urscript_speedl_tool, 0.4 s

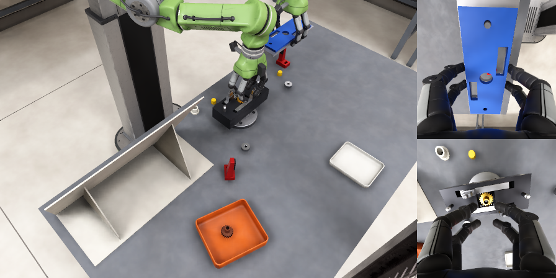R 122 703 714, 0 100 0, 80 0 60, 30, tips 18 -24 146, 18 22 146, -18 20 147, -18 -19 147. L 259 641 923, 0 100 0, -70 0 71, 69, tips 18 42 146, 18 -43 146, -18 -43 146, -18 42 146. Base. Camera 828, 0 80 60, 100 -1 0

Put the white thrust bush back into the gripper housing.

speedl(in_tool([0.045, -0.048, -0.066, 0.00, 0.00, 0.00]), a=5) # right
rq_move(191) # right
set_thumb([0.000, 0.000, 0.000]) # right
set_index([0.000, -0.003, 0.001]) # right
set_middle([0.000, 0.000, 0.000]) # right
set_ring([0.000, 0.000, 0.000]) # right
speedl(in_tool([0.000, 0.000, 0.000, 0.00, 0.00, 0.00]), a=5) # left
rq_move(146) # left
set_thumb([0.000, 0.000, 0.000]) # left
set_index([0.000, 0.000, 0.000]) # left
set_middle([0.000, 0.000, 0.000]) # left
set_ring([0.000, 0.000, 0.000]) # left
set_base([0.000, 0.000, 0.000])
